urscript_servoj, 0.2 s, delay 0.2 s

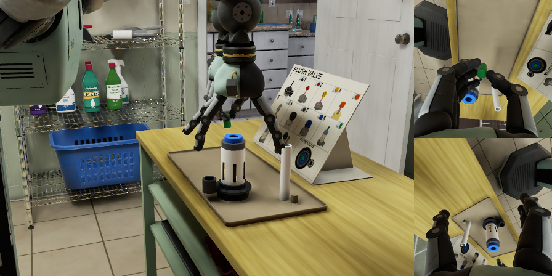R joints 128 33 -126 125 -62 18 11, 441 -167 210, 1 0 -100, -97 26 -1, 126, tips 0 -75 145, 23 74 146, 0 74 147, -23 103 129. L joints 115 33 -116 115 -71 13 5, 476 151 185, 1 0 -100, 97 26 1, 15, tips 0 14 144, 23 -13 145, 0 -18 147, -23 -12 145. Torso joints 666. Base. Camera 269 -998 469, 13 95 -29, 99 -13 -1
servoj([2.2316, 0.5839, -2.1934, 2.1742, -1.0863, 0.3083, 0.1891]) # right
rq_move(0) # right
set_thumb([0.000, -0.075, 0.145]) # right
set_index([0.023, 0.074, 0.146]) # right
set_middle([0.000, 0.074, 0.147]) # right
set_ring([-0.023, 0.103, 0.129]) # right
servoj([2.0027, 0.5688, -2.0168, 2.0092, -1.2364, 0.2320, 0.0912]) # left
rq_move(225) # left
set_thumb([0.000, 0.014, 0.144]) # left
set_index([0.023, -0.013, 0.145]) # left
set_middle([0.000, -0.018, 0.147]) # left
set_ring([-0.023, -0.012, 0.145]) # left
set_torso([0.666])
set_base([0.000, 0.000, 0.0000])

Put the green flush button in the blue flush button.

servoj([2.2301, 0.5841, -2.1939, 2.1747, -1.0851, 0.3063, 0.1894]) # right
set_thumb([0.000, -0.076, 0.145]) # right
servoj([2.0428, 0.3270, -1.9627, 1.9274, -1.2012, 0.3201, 0.2668]) # left
rq_move(254) # left
set_thumb([0.000, 0.010, 0.143]) # left
set_middle([0.000, -0.009, 0.145]) # left
set_ring([-0.023, -0.013, 0.146]) # left
set_base([0.000, 0.000, -0.0004])
